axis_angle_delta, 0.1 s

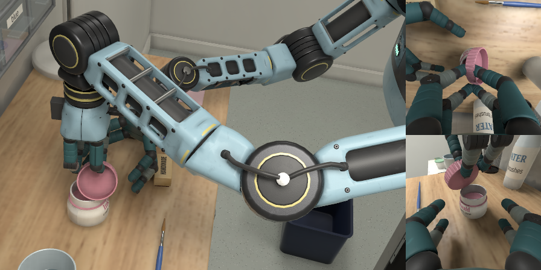R 571 120 56, 35 87 -34, 93 -38 0, 86, tips 19 -51 131, 19 51 131, -19 51 131, -19 -51 132. L 594 179 112, 0 0 -100, -10 99 0, 0, tips 19 0 128, 19 -14 130, -19 -6 131, -19 3 131. Camera 422 755 691, 0 -77 -64, -99 -11 13

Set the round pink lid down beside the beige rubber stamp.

right position: -0.5 -1.8 1.7; rotation: 0.48 -0.12 0.87 1.5; gripper: 7.8; thumb: 0.0 0.4 0.0; index: 0.0 -0.4 0.0; middle: 0.0 -0.4 0.0; ring: 0.0 0.3 -0.1
left position: -0.2 -0.7 1.2; rotation: -0.82 -0.18 -0.55 5.7; thumb: 0.0 -2.1 -1.5; index: 0.0 3.9 -2.8; middle: 0.0 3.7 -3.2; ring: 0.0 -3.9 -3.4
